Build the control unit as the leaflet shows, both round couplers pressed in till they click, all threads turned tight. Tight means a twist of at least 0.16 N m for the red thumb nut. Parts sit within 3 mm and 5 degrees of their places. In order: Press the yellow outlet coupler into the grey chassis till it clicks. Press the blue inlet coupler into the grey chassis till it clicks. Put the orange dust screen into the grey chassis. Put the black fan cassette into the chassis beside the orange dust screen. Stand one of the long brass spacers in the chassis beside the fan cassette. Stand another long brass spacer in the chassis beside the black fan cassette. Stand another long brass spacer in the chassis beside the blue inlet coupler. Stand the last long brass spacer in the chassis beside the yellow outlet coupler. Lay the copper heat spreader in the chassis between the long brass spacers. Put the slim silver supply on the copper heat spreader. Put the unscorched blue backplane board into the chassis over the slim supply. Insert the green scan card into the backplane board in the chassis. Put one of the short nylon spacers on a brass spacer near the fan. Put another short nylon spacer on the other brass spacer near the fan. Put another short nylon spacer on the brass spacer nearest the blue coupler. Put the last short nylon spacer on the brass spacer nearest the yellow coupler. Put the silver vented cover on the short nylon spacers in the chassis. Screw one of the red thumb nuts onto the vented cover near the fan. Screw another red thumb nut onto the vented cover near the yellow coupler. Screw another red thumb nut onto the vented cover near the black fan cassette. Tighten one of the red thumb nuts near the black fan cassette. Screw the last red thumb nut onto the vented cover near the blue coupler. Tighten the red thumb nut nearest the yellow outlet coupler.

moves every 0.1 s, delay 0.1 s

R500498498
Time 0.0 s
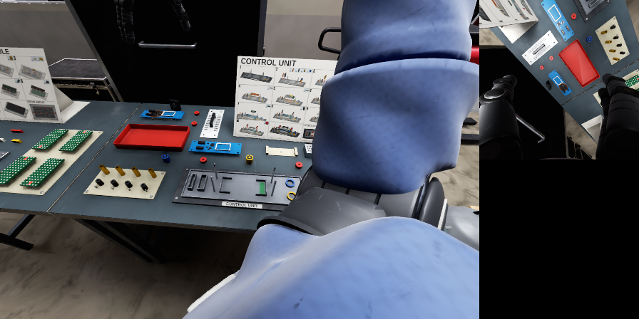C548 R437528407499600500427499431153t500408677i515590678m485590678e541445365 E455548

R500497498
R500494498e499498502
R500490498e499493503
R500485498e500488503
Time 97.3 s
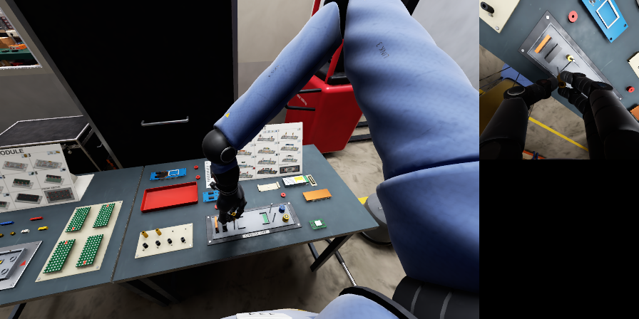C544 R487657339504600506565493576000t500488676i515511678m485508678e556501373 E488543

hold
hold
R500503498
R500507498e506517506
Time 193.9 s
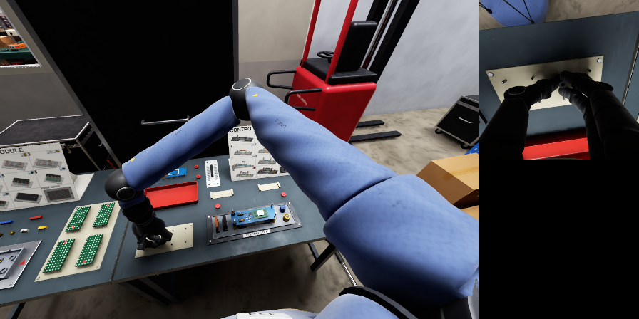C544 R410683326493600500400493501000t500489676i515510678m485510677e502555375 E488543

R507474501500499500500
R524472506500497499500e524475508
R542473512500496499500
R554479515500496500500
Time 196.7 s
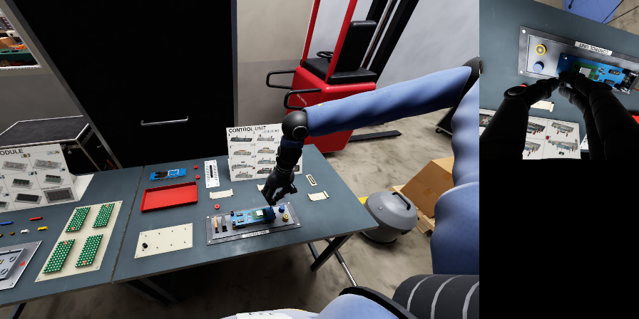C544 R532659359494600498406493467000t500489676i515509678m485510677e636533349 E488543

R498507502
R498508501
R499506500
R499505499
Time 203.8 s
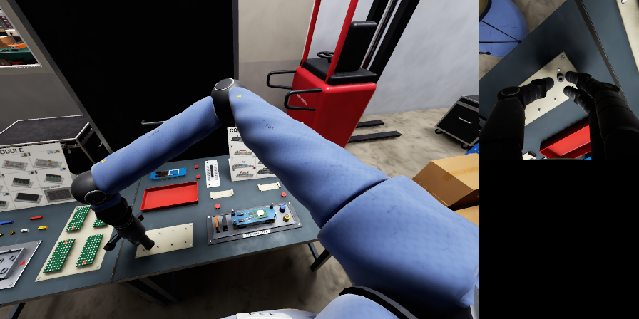C544 R397680323495600504414493550018t500479677i515520678m485520678e488555370 E488543

R500510499e500506500
R501506499
hold
hold
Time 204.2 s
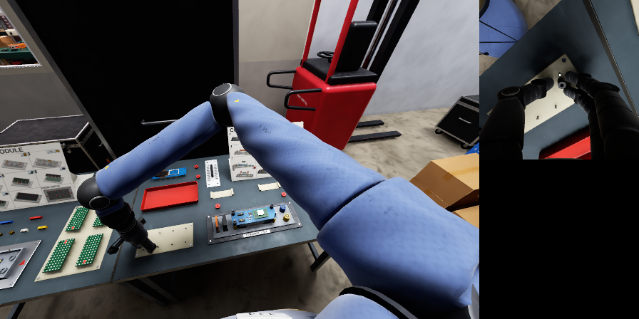C544 R397683323495600504414493550018t500479677i515520678m485520678e488556369 E488543

Rt500505500i500495500m500496500
Ri500494500m500495500
Rt500505500i500494500m500495500
Rt500505500i500494500m500495500
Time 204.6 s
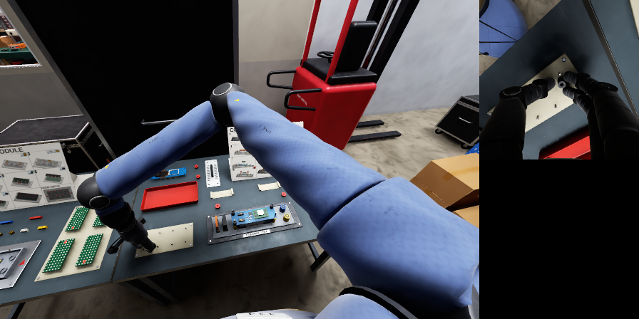C544 R397683323494600504414493550012t500483677i515516678m485517678e488556369 E488543

Rt500505500i500494500m500495500
Rt500505500i500494500m500495500
Rt500500499m500494500
Rt500503499i500497499m500498499
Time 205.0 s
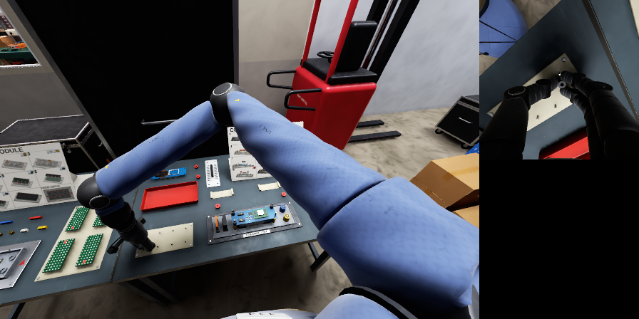C544 R397683323494600504414493550002t500487677i515511679m485512679e488556369 E488543

Rt500506497i500495497m500497498
hold
Rt500506498i500495498
Rm500497499
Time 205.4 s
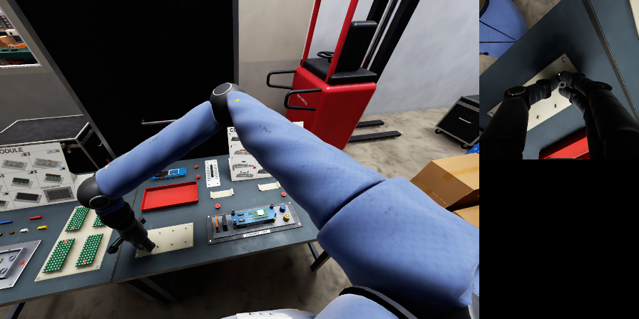C544 R397683323494600504414493550000t500488676i515510678m485510678e488556369 E488543

hold
hold
R500494499
R501487499
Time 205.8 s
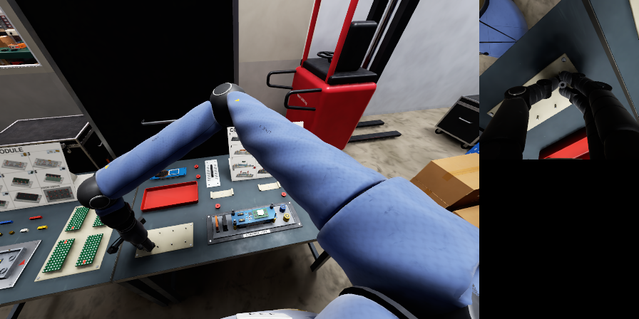C544 R397683323494600504414493550000t500489677i515510679m485511678e488556369 E488543

R506481501
R515480502500499500500
R533480505500497500500
R549482508500496500500e545483519
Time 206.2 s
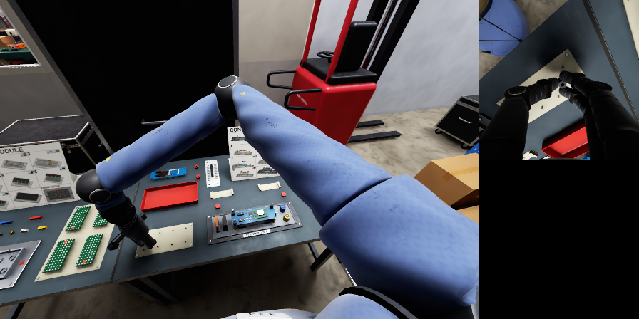C544 R401676324494600504413493549000t500489677i515510679m485511678e492552371 E488543

R560484511500496500500e554484520
R563486511499496499500e559486519
R564487511499496499500e561488516
R564485512500495499500e564485514
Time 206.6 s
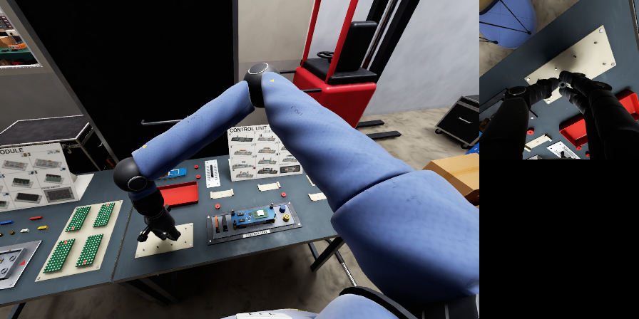C544 R426670328493600504411492544000t500489677i515510679m485511678e512546378 E488543

R563486511500495499500e565486511
R562487511499495499500e567487507
R563487512499495499500e572487504
R563487511500496499500e572488500
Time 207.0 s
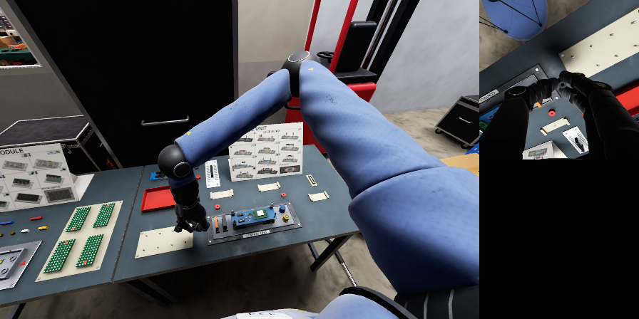C544 R453665332493600503408492538000t500489677i515510679m485511678e539540382 E488543

R563486511500496499500e575488496
R563486511499495499500e579488491
R562486511499495499500e579489486
R562487511500496498500e578491482
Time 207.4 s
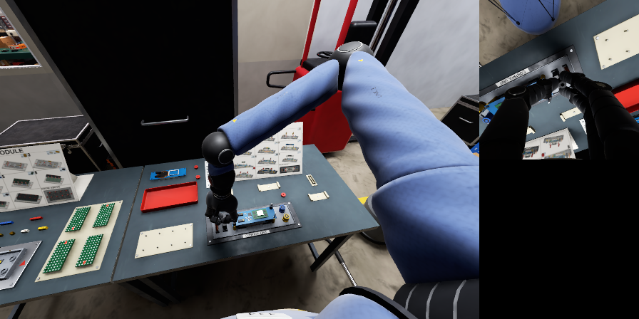C544 R479659337492600503405492531000t500489677i515510679m485511678e571534380 E488543

R561487511500496499500e580492476
R560487511500495499500e581493471
R558487510500496499500e578495466
R556488510500496499500e575497461
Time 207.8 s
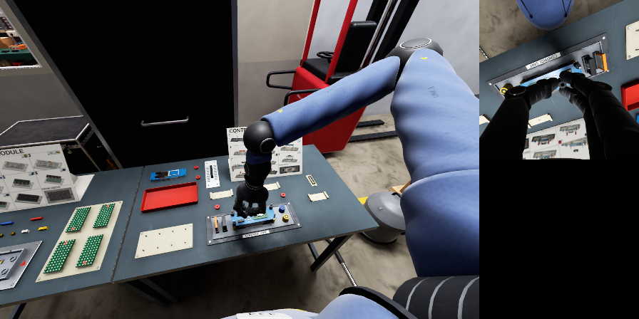C544 R508654342493600502403492524000t500489677i515510679m485511678e611530366 E488543

R555491510500496499500e571501458
R553496509500496499500e566506457
R542507507500497499500e551512465
R528517505500498499500
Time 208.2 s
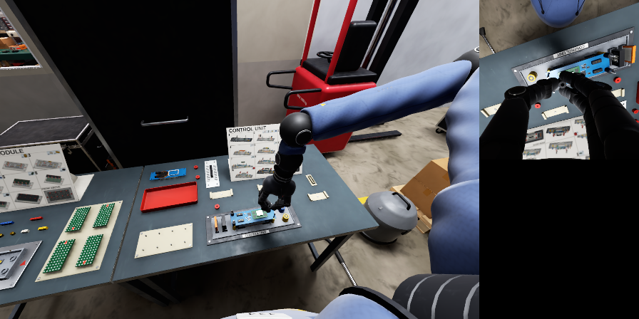C544 R528652345492600502402492519000t500489677i515510679m485511678e632530352 E488543

R514520503
R504515501
R500508499
hold
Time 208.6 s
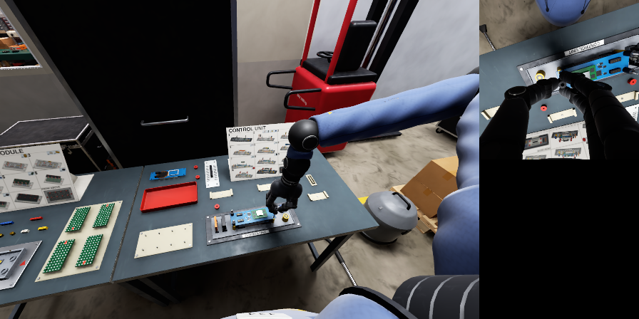C544 R533659347493600501402493518000t500489677i515510679m485511678e640536347 E488543

hold
hold
hold
hold
hold
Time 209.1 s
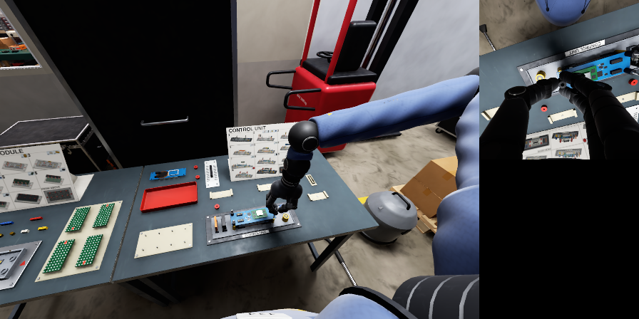C544 R534660347493600502402493518000t500489677i515510679m485511678e640536347 E488543

R497498499
hold
hold
hold
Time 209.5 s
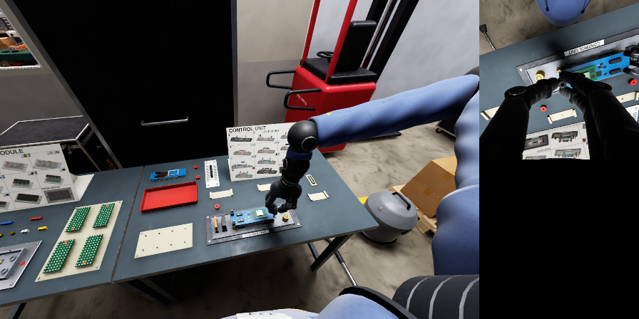C544 R533660347493600502402493518000t500489677i515510679m485511678e639536347 E488543

R499503500
R500507501
R500508500
R499507499
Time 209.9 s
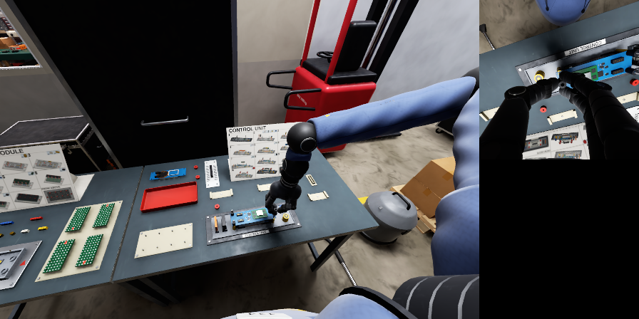C544 R533662347493600502402493518000t500489677i515510679m485511678e639537348 E488543

R498505498
R499506498
R499510499
R500515499e500509500
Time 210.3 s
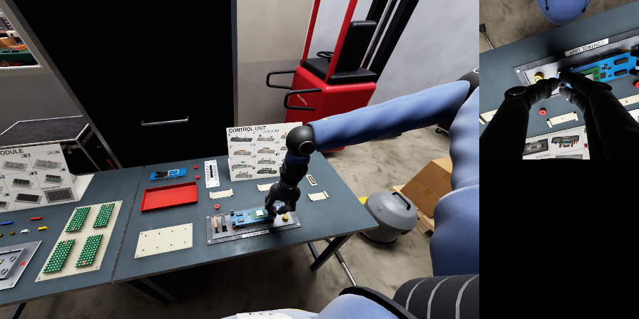C544 R533665347493600502402493518000t500489677i515510679m485511678e639540348 E488543

R500515499
R499513499
R499509499
R499505498
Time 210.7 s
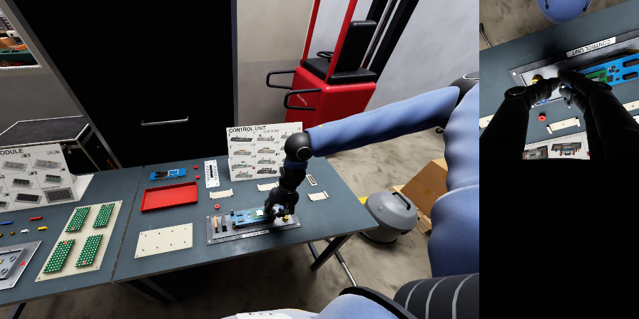C544 R533672347493600502402493518000t500489677i515510679m485511678e638543349 E488543

R499501499
hold
hold
hold
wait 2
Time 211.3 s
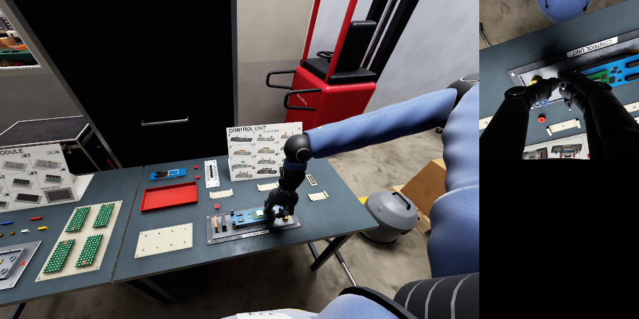C544 R533673347493600502402493518000t500489677i515510679m485511678e638544349 E488543

R500499498
hold
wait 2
Rt500504498i500496498m500497499
Rt500500499i500500499m500501499
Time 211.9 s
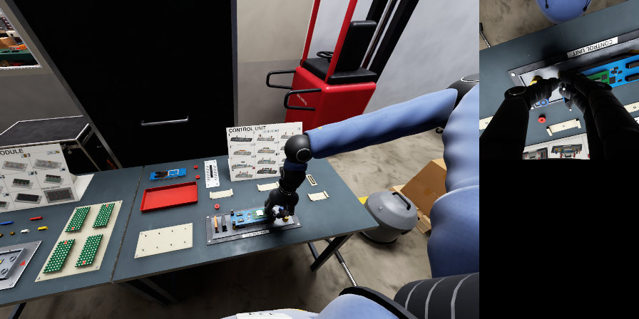C544 R533673347493600502402493518000t500489677i515510679m485511678e638544349 E488543

Rt500495500i500505500m500505500
Rt500494500i500507500m500506500
Ri500507500
R499498499m500503500
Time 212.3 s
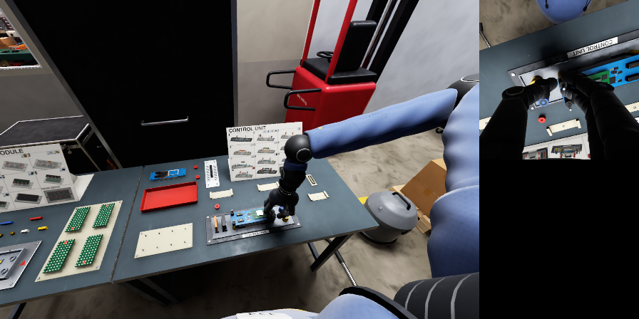C544 R533673347493600502402493518007t500485676i515513678m485514678e638544349 E488543

Ri500501500m500501500
hold
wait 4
R499491498
R499482498
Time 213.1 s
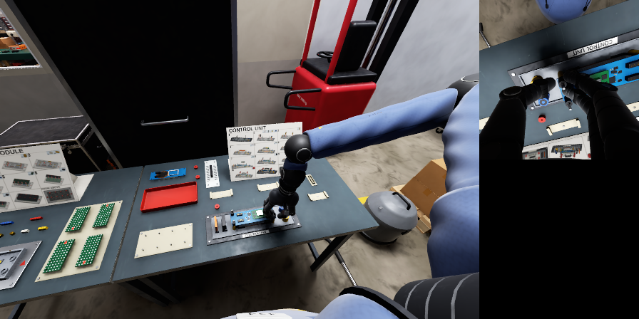C544 R533672347493600502402493518012t500482676i515517678m485517678e638544349 E488543

R498473499
R495468502500499500500t500495500i500504500m500504500e501479496
R483469515500498499500t500492500i500507500m500507500
R469476529500496499500
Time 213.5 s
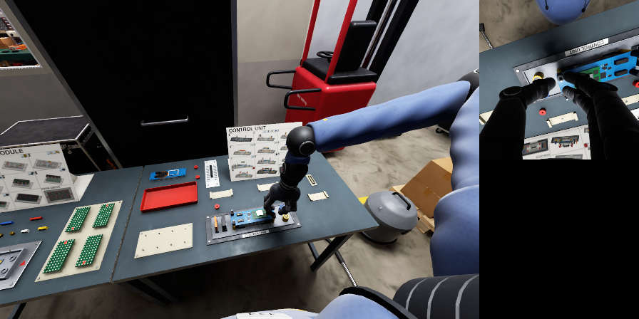C544 R533663348493600502402493518014t500481676i515518678m485518678e638538348 E488543

R457489540499495499500
R452499544499494499500e454495530
R451505545500494499500e450498530
R452505545501494500500e452501526
